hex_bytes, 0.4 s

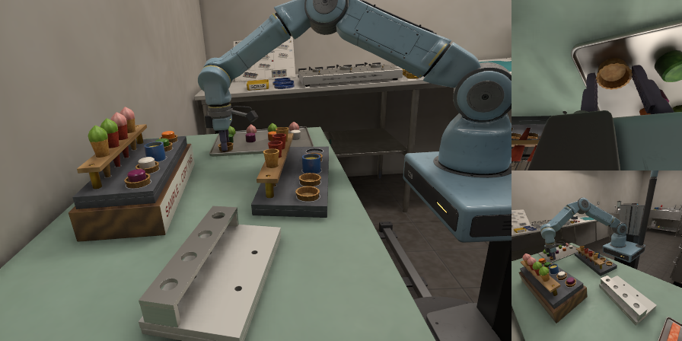R -114 303 972, 0 100 0, 4 0 100, 45. Base. Camera 1186, -3 37 93, 100 8 0

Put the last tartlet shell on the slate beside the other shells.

7F57F97DE800800800645800800800
